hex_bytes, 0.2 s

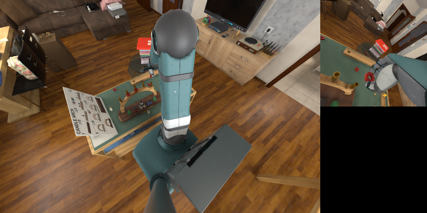R -60 587 610, 0 100 -2, -21 2 98, 25, tips 15 27 124, 24 68 125, 6 65 125. Base. Camera 1624, 0 87 50, 100 0 0

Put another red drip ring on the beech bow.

85D75D87F8028067C3E6E800800800800800800800800800800800800
